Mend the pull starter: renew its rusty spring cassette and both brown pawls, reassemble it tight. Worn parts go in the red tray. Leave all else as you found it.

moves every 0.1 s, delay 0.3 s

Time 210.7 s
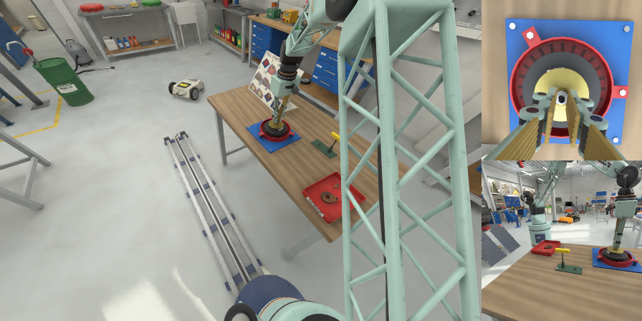C551 R552644447500600500417500444015e552500344

R500500500500458500500
R500500500500457500500
R500500500500457500500
R500500500500458500500
R500500500500458500500
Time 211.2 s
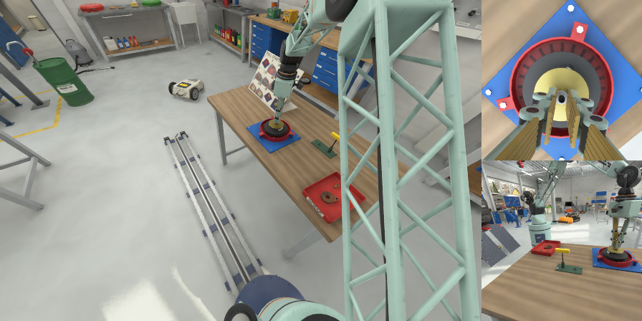C551 R552644447500600500473500404015e552500344

R500500500500457500500
R500500500500457500500
R500500500500457500500
R500500500500458500500
R500500500500458500500
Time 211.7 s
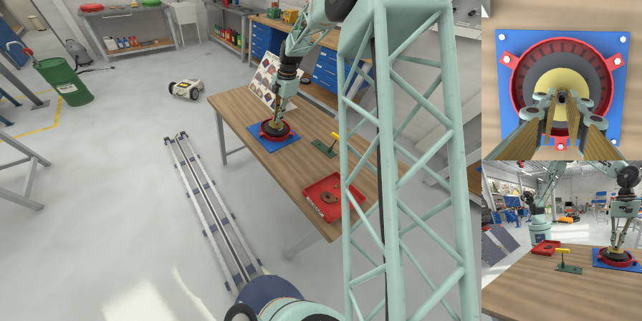C551 R552644447500600500550500413015e552501345

R501500500500458500500
R501500500500465500500
R500500500500481500500
hold
hold
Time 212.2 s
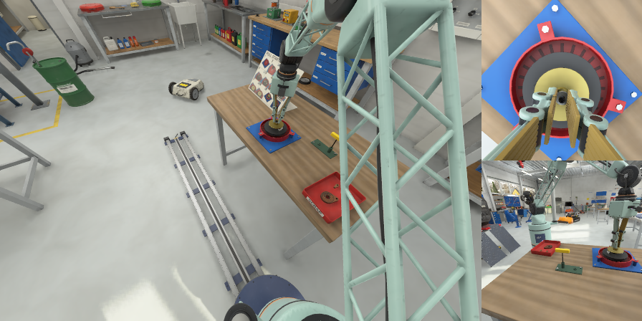C551 R552644447500600500596499472015e552500344

hold
R500500500500518500484
R500500501500535500500
R500500501500543500500
R500500501500543500500
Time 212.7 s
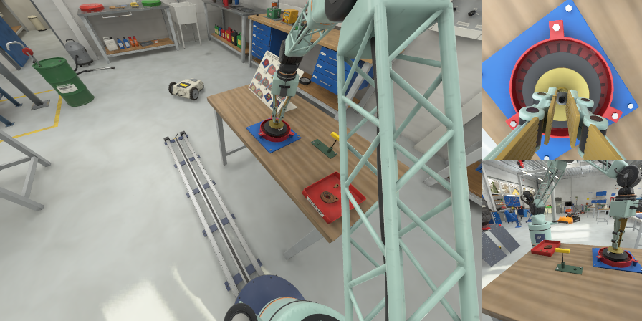C551 R552644447500600500598500480015e552500344

R500500501500543500500
R500500501500543500500
R500500501501543500500
R500500501501543500500
R500500501500543500500
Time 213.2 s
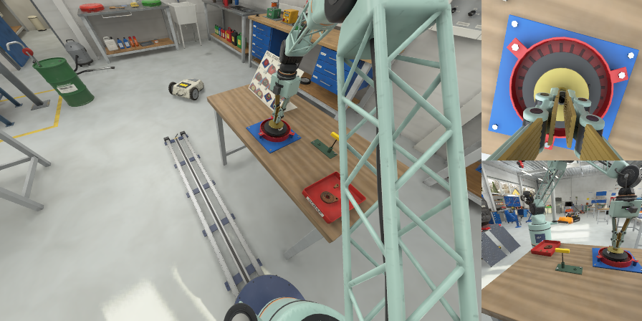C551 R552644447500600499556499417008e552501345

R500500501500543500500
R500500501500543500500
R500500501501542500500
R500500501500542500500
R500500501500543500500
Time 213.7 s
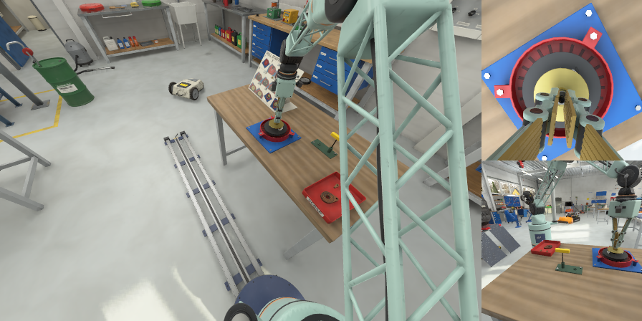C551 R552644447500600499481499402008e552501345

R500500501500543500500
R500500501501542500500
R500500501500542500500
R500500501500543500500
R500499501500543500500
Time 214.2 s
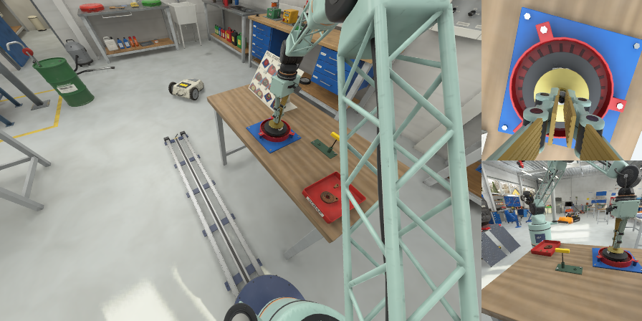C551 R552644447500600500417500444008e552501345

R500499501501543500500
R500499501501542500500
R500499501500542500500
R500499501500543500500
R500499501500543500500
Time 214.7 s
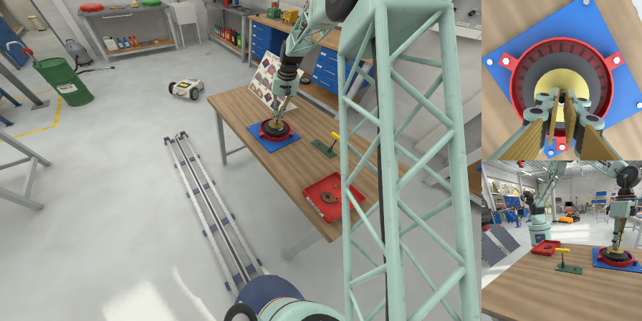C551 R552644447500600500402500519008e552500344

R500499501501542500500
R500499501501542500500
R500499501500543500500
R500499501500543500500
R500499501500542500500
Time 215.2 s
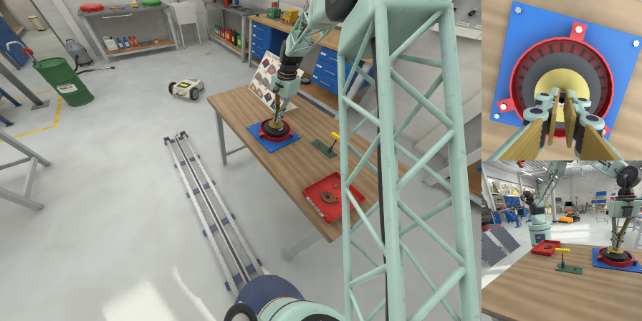C551 R552644447500600500443500582008e552500344

R500499501501542500500
R500499501501542500500
R500499501501543500500
R500499501500543500500
R500499501500543500500
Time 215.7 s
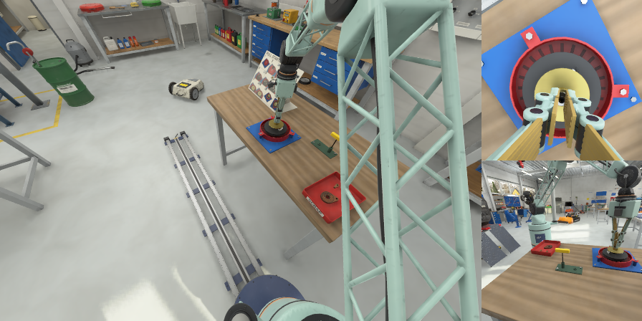C551 R552644447500600500525500597008e552500344

R500499501500543500500
R500499501501542500510
R500499501501542500507
R500499501501532500500
R500499500500501500500
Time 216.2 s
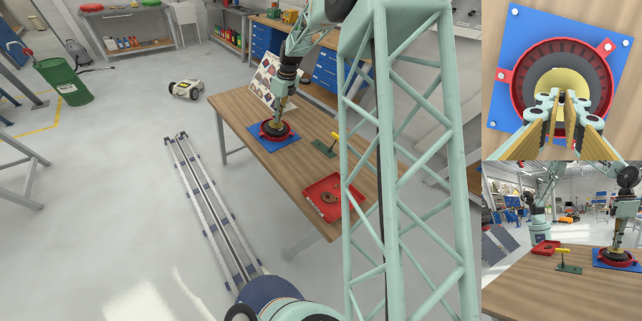C551 R552644447500600500582500557008e552501345

R500500499500472500500
R500500500500458500500
R500500500500456500500
R500500500500457500500
R500501500500458500500
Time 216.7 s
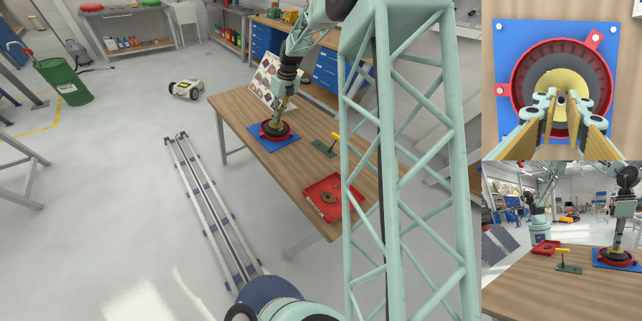C551 R552644447500600500587500550016e552500344

R500500500500457500500
R500500500500457500500
R500500500500457500500
R500500500500458500500
R500500500500458500500
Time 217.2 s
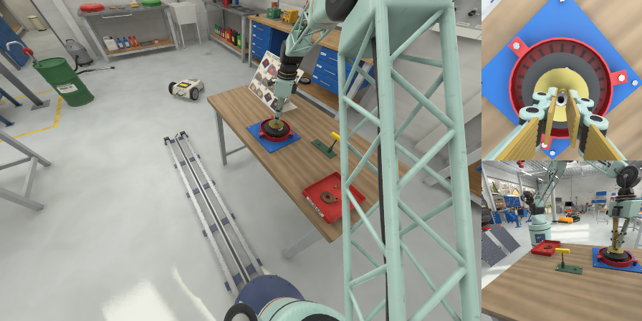C551 R552644447500600500525500597016e552500344

R500500500500457500500
R500500500500457500500
R500500500500458500500
R500500500500458500500
R500500500500458500500
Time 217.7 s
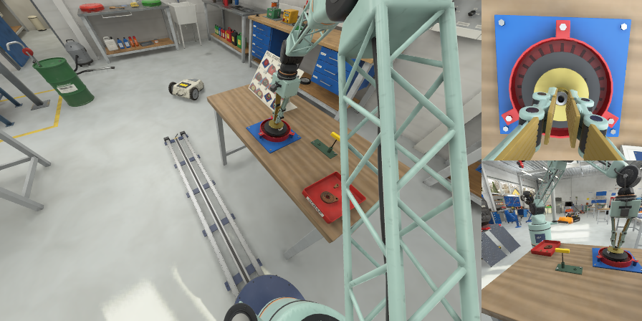C551 R552644447500600500450500586016e552500344

R500500500500457500500
R500500500500457500500
R500500500500457500500
R500500500500458500500
R500500500500458500500
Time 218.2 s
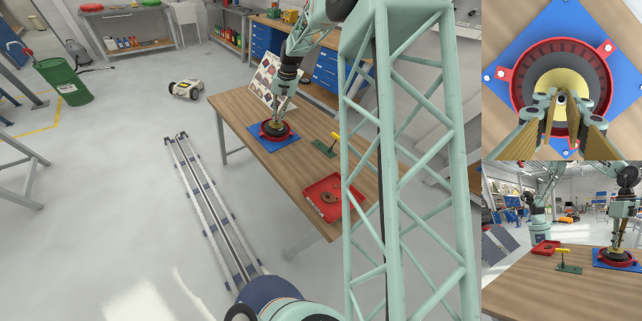C551 R552644447499600500403499526016e552501345

R500500500501458500500
R500500500500457500500
R500499500500457500500
R500500500500457500500
R500500500500457500500
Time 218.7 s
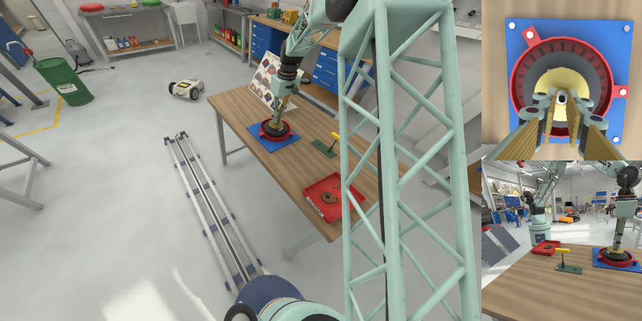C551 R552644447499600500413500451016e552501345

R500500500500458500500
R500500500500458500500
R500500500500458500500
R500500500500457500500
R500501500500457500500
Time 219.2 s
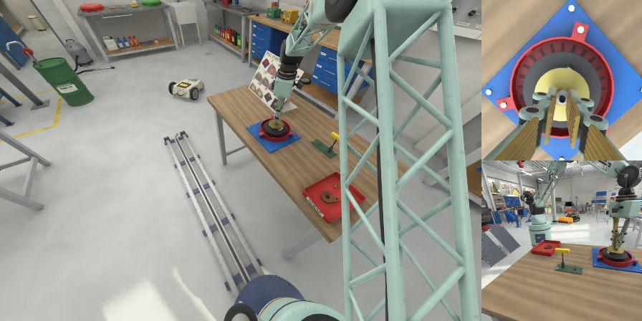C551 R552644447500600499473499404016e552501345

R500500500500458500500
R500499500500458500500
R500500500500457500500
R500500500500457500500
R500500500500458500500
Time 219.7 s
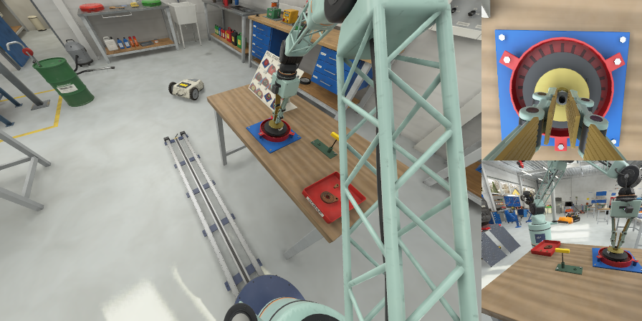C551 R552644447500600499549499413016e552501345

R500500500500458500500
R501500500500465500500
R501500500500481500500
hold
hold
